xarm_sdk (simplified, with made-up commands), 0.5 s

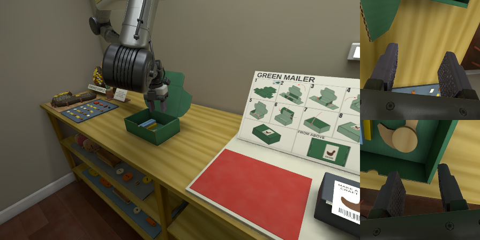R 32 -62 152, 0 0 -100, 67 -74 0, 45. L 33 216 215, -19 -25 -95, -92 -30 26, 54. Base. Camera -263 -781 478, 44 78 -45, 85 -52 -7
right.set_servo_cartesian([31.8, -61.9, 152.2, 179.9, -0.1, 42.2])
right.set_gripper_position(405)
left.set_servo_cartesian([33.5, 216.0, 215.3, 164.5, -10.0, -69.1])
left.set_gripper_position(490)
base.move(0.0, 0.0, 0.0)

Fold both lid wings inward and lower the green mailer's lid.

right.set_servo_cartesian([101.5, -100.8, 217.7, 190.6, -4.1, 83.8])
right.set_gripper_position(369)
left.set_servo_cartesian([104.8, 222.1, 230.2, 156.2, -14.5, -66.2])
left.set_gripper_position(363)
